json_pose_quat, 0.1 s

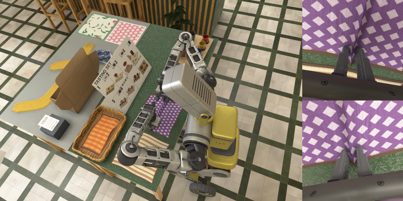R 275 -185 14, 1 0 -100, 98 -18 1, 16. L 314 16 14, 0 0 -100, -98 18 0, 16. Base. Camera 75 499 1186, 21 -48 -85, -96 -26 -10
{"right": {"position": [0.275, -0.185, 0.014], "rotation": [0.001, 0.768, 0.640, 0.004], "gripper": 0.016}, "left": {"position": [0.314, 0.016, 0.014], "rotation": [0.002, -0.639, 0.769, 0.000], "gripper": 0.016}, "base": [0.000, 0.000, 0.000]}

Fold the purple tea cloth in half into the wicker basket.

{"right": {"position": [0.275, -0.186, 0.010], "gripper": 0.010}, "left": {"position": [0.315, 0.016, 0.011], "gripper": 0.010}}
